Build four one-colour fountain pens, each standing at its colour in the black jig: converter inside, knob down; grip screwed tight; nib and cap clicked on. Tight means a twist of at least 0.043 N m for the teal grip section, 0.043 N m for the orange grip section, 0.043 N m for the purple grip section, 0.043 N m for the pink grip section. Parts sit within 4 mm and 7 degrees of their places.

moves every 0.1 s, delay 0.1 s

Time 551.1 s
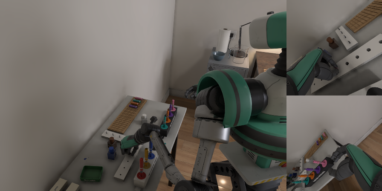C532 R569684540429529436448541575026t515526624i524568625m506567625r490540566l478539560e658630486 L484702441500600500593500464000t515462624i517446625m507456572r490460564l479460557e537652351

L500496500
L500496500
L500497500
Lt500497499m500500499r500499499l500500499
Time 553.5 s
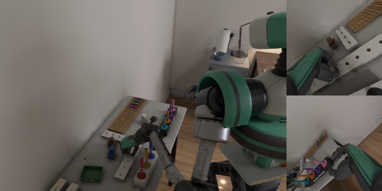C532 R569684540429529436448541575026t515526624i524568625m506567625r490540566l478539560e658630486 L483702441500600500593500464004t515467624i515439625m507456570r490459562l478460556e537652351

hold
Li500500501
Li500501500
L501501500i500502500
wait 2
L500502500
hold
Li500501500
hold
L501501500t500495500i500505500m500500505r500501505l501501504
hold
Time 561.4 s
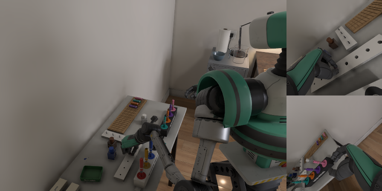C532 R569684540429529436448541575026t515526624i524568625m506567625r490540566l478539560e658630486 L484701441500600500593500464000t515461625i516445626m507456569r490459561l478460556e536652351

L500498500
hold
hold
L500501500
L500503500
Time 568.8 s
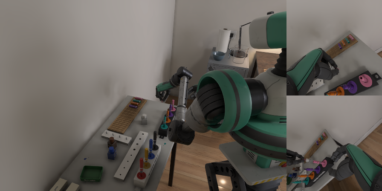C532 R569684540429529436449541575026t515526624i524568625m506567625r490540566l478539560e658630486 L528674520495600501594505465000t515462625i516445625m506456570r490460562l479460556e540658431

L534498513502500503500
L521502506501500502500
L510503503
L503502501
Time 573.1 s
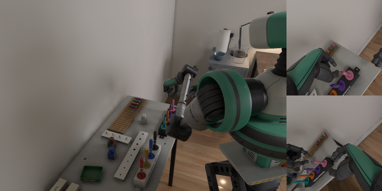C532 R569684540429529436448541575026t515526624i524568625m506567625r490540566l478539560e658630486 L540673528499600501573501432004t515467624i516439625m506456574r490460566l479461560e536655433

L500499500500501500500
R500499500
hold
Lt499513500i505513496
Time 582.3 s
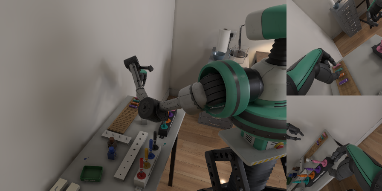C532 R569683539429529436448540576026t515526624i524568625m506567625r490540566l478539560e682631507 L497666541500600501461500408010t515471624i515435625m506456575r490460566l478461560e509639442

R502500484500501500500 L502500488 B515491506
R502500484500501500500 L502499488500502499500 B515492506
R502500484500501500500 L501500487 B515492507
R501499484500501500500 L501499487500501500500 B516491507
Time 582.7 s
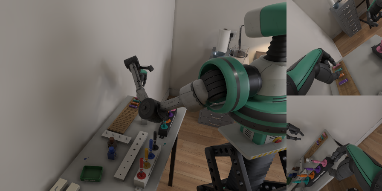C532 R569684539429529436449540576026t515526624i524568625m506567625r490540566l478539560e686630515 L497666541500600500460500408010t515471624i515435625m506456575r490460566l478461560e509640443

R502500483500502500500 L502500487500501500500 B516491507
R502500484 L502500487500502500500 B516491506
R502500484 L502500487 B516491506
R502499484500501500500 L501500486 B516491506
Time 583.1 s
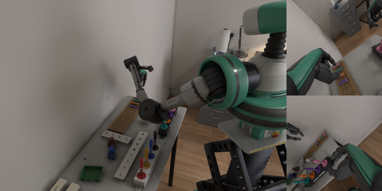C532 R569684539429529436449540576026t515526624i524568625m506567625r490540566l478539560e689628523 L497666540500600500460500408010t515471624i515435625m506456575r490460566l478461560e509641443

R502499483 L502499487500501500500 B516491506
R502500483500501500500 L502500487500502500500 B516491506
R501499484500501500500 L502500488 B516491507
R502500485500501500500 L502500488499501500500 B515492507
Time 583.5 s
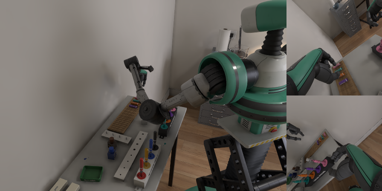C532 R569684539429529436449540576026t515526624i524568625m506567625r490540566l478539560e691626532 L497666540500600501460501408010t515471624i515435625m506456575r490460566l478461560e510642443

R501499485500501500500 L502499488499501500500 B515492506
R502500484500501500500 L501499487500502500500 B515491506
R501499484500501500500 L501500488 B515491506
R502500485 L502500489 B514492506
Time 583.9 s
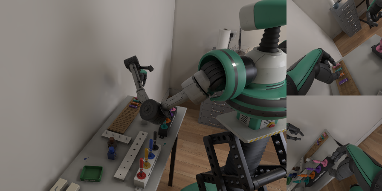C532 R569684539429530436449540576026t515526624i524568625m506567625r490540566l478539560e691622543 L497666540500600500460500408010t515471624i515435625m506456575r490460566l478461560e510642444

R501499486500501500500 L502499489500501499500 B514493505
R501499486500501500500 L501500488 B514493505
R501499486500501500500 L501500489500501500500 B513492505
R501500487e496496502 L501500490499501500500 B512493505
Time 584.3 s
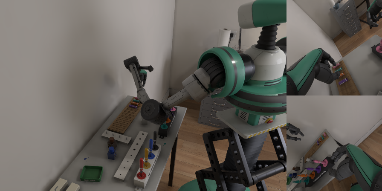C532 R569683539429529436449540576026t515526624i524568625m506567625r490540566l478539560e687616553 L497666540500600501461501408010t515471624i515435625m506456575r490460566l478461560e511643444

R502500488500501501500e497497501 L502499490499502500500 B512493505
R502500488e496496502 L502499490 B512494505
R501499488500501500500e495495502 L501500491500501500500 B511494505
R501500489e495496502 L501501492 B510494504
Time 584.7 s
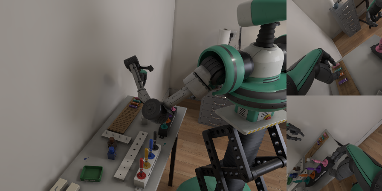C532 R569684538429529436448540576026t515526624i524568625m506567625r490540566l478539560e685614561 L497666540500600500460500408010t515471624i515435625m506456575r490460566l478461560e512642444

R501499490500501500500 L501500492 B510494504
R501500490 L501499493500501500500 B509495503
R501500492 L501499494 B508496503
R500500493 L501500494 B507496503
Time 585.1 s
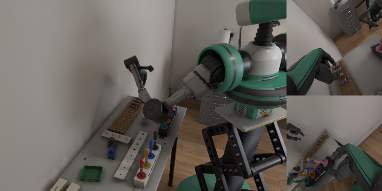C532 R569684538429529436448540576026t515526624i524568625m506567625r490540566l478539560e683613567 L497666540500600500460500408010t515471624i515435625m506456575r490460566l478461560e513643445

R501499492 L501500494 B507496503
R501499493500501500500 L501499495 B506496503
R501500495 L501499496500501500500 B505497502
R501500496 L501500496 B504498502
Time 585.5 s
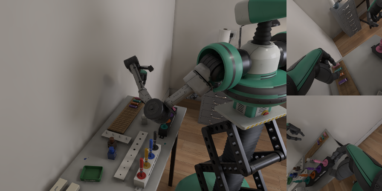C532 R569684538429529436449540576026t515526624i524568625m506567625r490540566l478539560e681612571 L497666540500600500461500408010t515471624i515435625m506456575r490460566l478461560e514643445

R501500496 L500500496 B504498501
R500499496 B503498501
L500499499
R500500499 L501499499 B501500501
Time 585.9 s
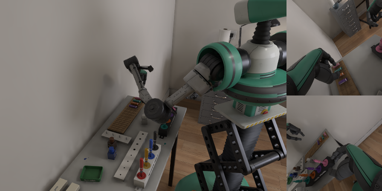C532 R569684538429529436448540575026t515526624i524568625m506567625r490540566l478539560e680612573 L497666540500600500461500408010t515471624i515435625m506456575r490460566l478461560e515643445

R500500499
hold
hold
hold
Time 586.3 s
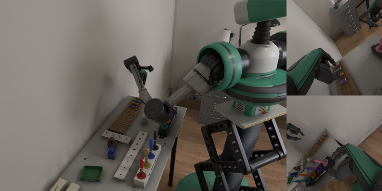C532 R569684538429529436448540575026t515526624i524568625m506567625r490540566l478539560e680612573 L497666540500600500461500408010t515471624i515435625m506456575r490460566l478461560e515643445

hold
R500500500 L500500500
R500501500e500501497 L500501500e502496499
Re501500495 Le504492499
Re502499493 Le505488498
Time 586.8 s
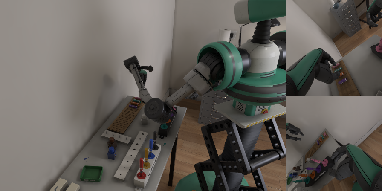C532 R569684538429529436448540575026t515526624i524568625m506567625r490540566l478539560e680612573 L497666540500600500461500408010t515471624i515435625m506456575r490460566l478461560e515642445

Re502500491 Le506487498
Re502499490 Le506486498
Re502498490 Le507485499
Re502499490 Le506486499
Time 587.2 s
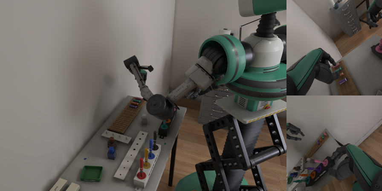C532 R569684538429529436448540575026t515526624i524568625m506567625r490540566l478539560e680612570 L497666540500600500461500408010t515471624i515435625m506456575r490460566l478461560e517637444

R500500500e502499491 L500499500e505487499
Re502499493 Le504491499
R500499500 L500499500
hold
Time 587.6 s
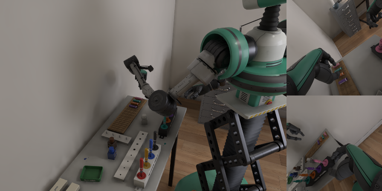C532 R569684538429529436448540575026t515526624i524568625m506567625r490540566l478539560e681611566 L497666540500600500461500408010t515471624i515435625m506456575r490460566l478461560e519632444

hold
hold
hold
L500500500
L499502504
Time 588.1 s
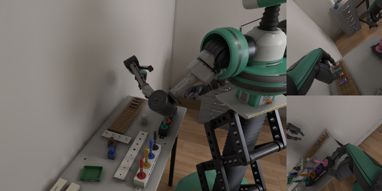C532 R569684538429529436448540575026t515526624i524568625m506567625r490540566l478539560e681611566 L497666540500600500461500408010t515471624i515435625m506456575r490460566l478461560e519631444

L497506509
L493515518
L489524525
L488531530
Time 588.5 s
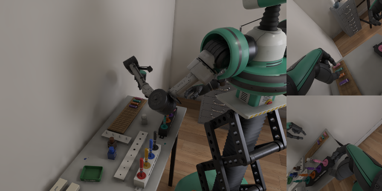C532 R569684538429529436448540575026t515526624i524568625m506567625r490540566l478539560e681611566 L495669543500600500461500408010t515471624i515435625m506456575r490460566l478461560e519632448

L488535531
L489534528
L490530525
L492521518
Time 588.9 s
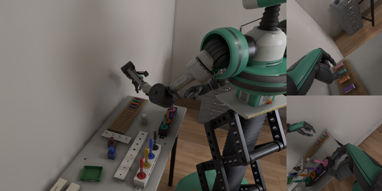C532 R569684538429529436448540575026t515526624i524568625m506567625r490540566l478539560e681611566 L491683556501600499460500408010t515471624i515435625m506456575r490460566l478461560e521633463

L496513511
L498505505
hold
hold
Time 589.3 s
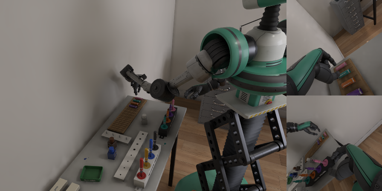C532 R569684538429529436448540575026t515526624i524568625m506567625r490540566l478539560e681611566 L489689561500600500460500408010t515471624i515435625m506456575r490460566l478461560e522632471

hold
L500503502
L500508505
L501514509
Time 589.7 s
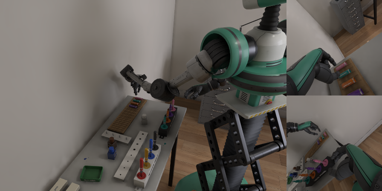C532 R569684538429529436448540575026t515526624i524568625m506567625r490540566l478539560e681611566 L489690562500600500460500408010t515471624i515435625m506456575r490460566l478461560e522632471

L502519512
L502522512
L502521510
L501517506
